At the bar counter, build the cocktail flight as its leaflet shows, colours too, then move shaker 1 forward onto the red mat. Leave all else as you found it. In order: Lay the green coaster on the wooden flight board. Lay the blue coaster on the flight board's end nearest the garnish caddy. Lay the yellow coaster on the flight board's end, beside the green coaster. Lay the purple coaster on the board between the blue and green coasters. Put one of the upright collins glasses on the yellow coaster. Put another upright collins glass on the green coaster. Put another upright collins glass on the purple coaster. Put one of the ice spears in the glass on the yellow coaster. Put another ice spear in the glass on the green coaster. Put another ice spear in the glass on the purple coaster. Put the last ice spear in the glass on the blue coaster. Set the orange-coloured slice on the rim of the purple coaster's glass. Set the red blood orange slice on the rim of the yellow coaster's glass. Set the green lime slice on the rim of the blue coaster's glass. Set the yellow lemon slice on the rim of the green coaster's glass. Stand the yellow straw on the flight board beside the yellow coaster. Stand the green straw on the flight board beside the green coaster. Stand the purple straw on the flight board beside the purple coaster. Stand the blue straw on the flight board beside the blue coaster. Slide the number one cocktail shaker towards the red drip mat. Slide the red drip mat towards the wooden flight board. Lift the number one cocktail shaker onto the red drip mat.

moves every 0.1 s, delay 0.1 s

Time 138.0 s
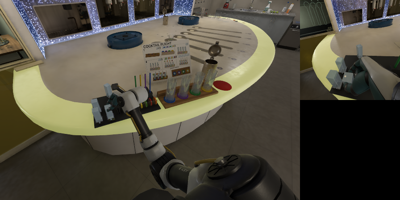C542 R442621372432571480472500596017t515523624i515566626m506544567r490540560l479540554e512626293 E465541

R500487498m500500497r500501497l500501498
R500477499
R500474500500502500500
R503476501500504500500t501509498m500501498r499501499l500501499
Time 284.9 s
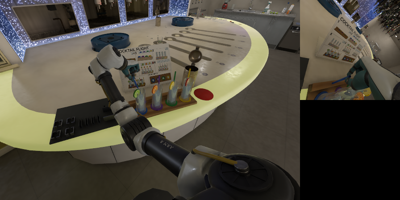C542 R476594400525596509523485596000t515537624i516556625m507545563r490543556l478542551e488596313 E465541

hold
hold
R509497502498500505500
R520497506495500510500
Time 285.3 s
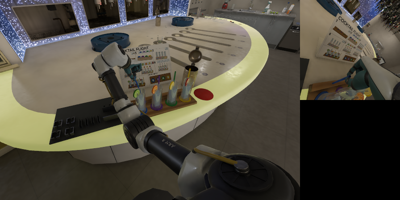C542 R477593400522597508524487596000t515537624i516556625m507545563r490543556l478542551e489596314 E465541

R528499509494500514500
R527503508495500513500
R518507505497500509500
R508509501498500505500
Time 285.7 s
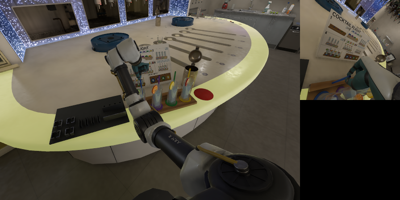C542 R486594403506600501525497597000t515537624i516556625m507545563r490543556l478542551e499596320 E465541

R501508499
R499506498500500501500
hold
hold
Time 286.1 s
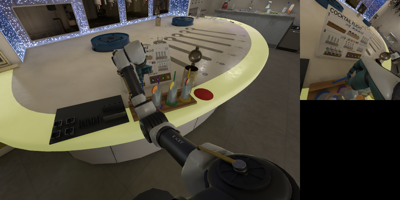C542 R487598404502600499525500597000t515537624i516556625m507545563r490543556l478542551e502598321 E465541

hold
hold
hold
hold
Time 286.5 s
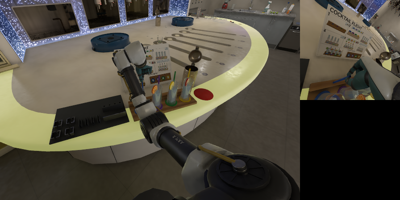C542 R488598404501600500525500597000t515537624i516556625m507545563r490543556l478542551e503598321 E465541

Rt501504499i501496499
Rt500499500i500499500
Rt500498500i500502500
Rt500496500i499504500
Rt500491500i499510500m500500502r500499502l500499501
Rm500498506r500496503l501498505
Rt500495500m500499504r500499505l500499503
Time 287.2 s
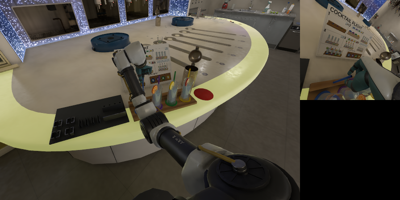C542 R488598404501600499525500597009t515530625i515563625m507545564r490542557l478541552e503598320 E465541

Rm500498505r500499503l501498503
Rm500498504r500500506l501498503
Rm500499504
R500492499r500500504l500500502
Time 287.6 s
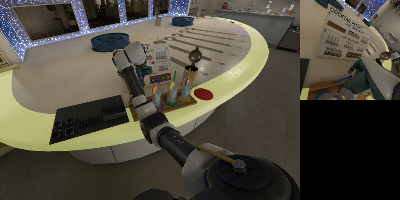C542 R487598404501600499525500597012t515527624i515567625m507542571r490540563l479538557e503598320 E465541

R500482499m499501502
R500477499500500501500l500500501
R500479500500499503500m500501502l500500501
R500484503500498507500
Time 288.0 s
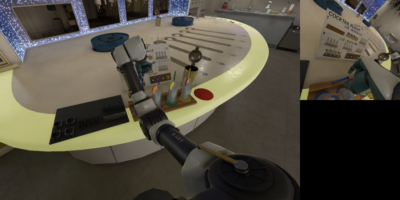C542 R487593404500600499525501597013t515527624i515567626m506543573r490540566l479538559e502595322 E465541

R500485509500497512500
R500483511500496517500
R500479509500495519500
R500474504500494520500
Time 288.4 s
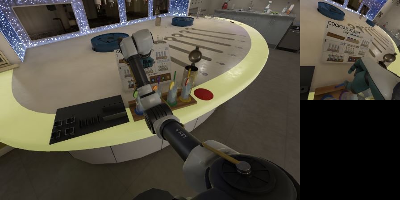C542 R487587408483599499520505598013t515527624i515567626m507543574r490540566l478539559e506592326 E465541

R501471499500494521500
R502469495500495521500
R504467491500495521500
R505466488500495520500
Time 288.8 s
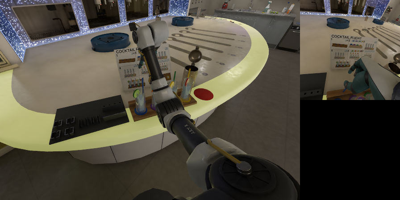C542 R486576408457590497510509599013t515527624i515567626m507544574r490540566l478539559e517589330 E465541

R507466486500495520500
R507471486500495517500
R506478488499496514500
R503485491499497509500
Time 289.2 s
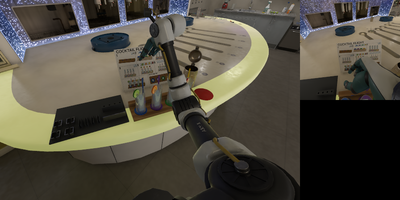C542 R488564403437577493501510599013t515527624i515567626m507544574r490540566l478539559e532588332 E465541

hold
hold
hold
hold
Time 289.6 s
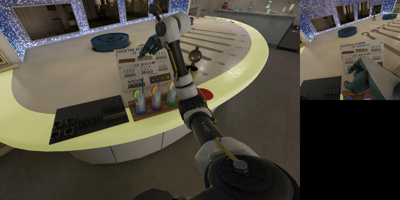C542 R488562402433574491499511599013t515527624i515567626m507544574r490540566l478539559e538587332 E465541

hold
hold
R501498499
R501498499
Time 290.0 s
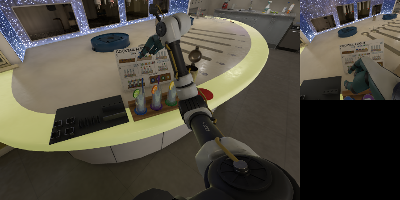C542 R488562402433574491499511599013t515527624i515567626m507544574r490540566l478539559e538587332 E465541

hold
hold
hold
B501498499
B502492497
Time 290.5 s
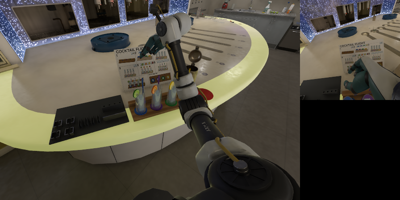C542 R489562402433574491499511599013t515527624i515567626m507544574r490540566l478539559e539587332 E465541

B504484493
B507475490
B509466486
B511459483
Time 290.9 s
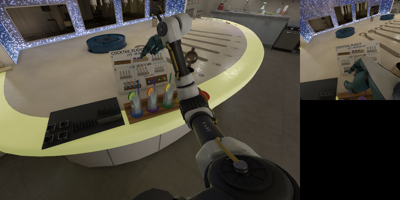C541 R489561403433574492499511599013t515527624i515567626m507544574r490540566l478539559e539587333 E465541

B513453481
B514448479
B514443477
B515440476
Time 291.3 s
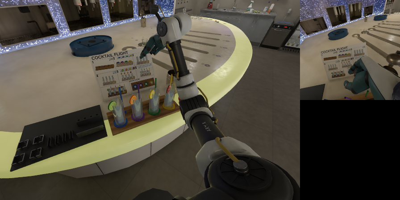C542 R489562402433574491499511599013t515527624i515567626m507544574r490540566l478539559e537587330 E465541

R501498498 B515440475
B516439475
B516440475
B515442476
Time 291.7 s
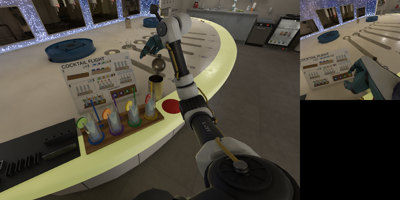C542 R489562402433574491499511599013t515527624i515567626m507544574r490540566l478539559e536587330 E465541

B514446478
B512451480
B511457482
B510464485
